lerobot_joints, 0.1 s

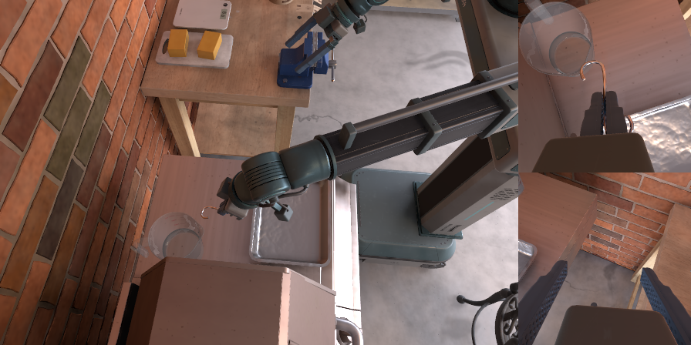R joints -19 4 12 0 -45 0, 605 18 281, 67 22 -71, 32 -95 0, 80. L joints 25 112 146 15 -72 -41, 738 427 229, 38 -10 -92, -24 -97 1, 3. Torso joints 901. Camera 636 695 948, 4 -45 -89, -100 -9 0
{"right_j1.pos": -18.7, "right_j2.pos": 3.8, "right_j3.pos": 12.0, "right_j4.pos": -0.3, "right_j5.pos": -44.9, "right_j6.pos": 0.1, "right_grip.pos": 100, "left_j1.pos": 25.1, "left_j2.pos": 112.2, "left_j3.pos": 146.4, "left_j4.pos": 15.1, "left_j5.pos": -72.4, "left_j6.pos": -41.0, "left_grip.pos": 3, "t1.pos": 901.0}

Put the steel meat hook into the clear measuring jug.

{"right_j1.pos": -18.7, "right_j2.pos": 3.9, "right_j3.pos": 12.1, "right_j4.pos": -0.2, "right_j5.pos": -44.9, "right_j6.pos": 0.1, "right_grip.pos": 100, "left_j1.pos": 22.9, "left_j2.pos": 142.8, "left_j3.pos": 176.5, "left_j4.pos": 8.3, "left_j5.pos": -77.0, "left_j6.pos": -34.5, "left_grip.pos": 0, "t1.pos": 901.0}
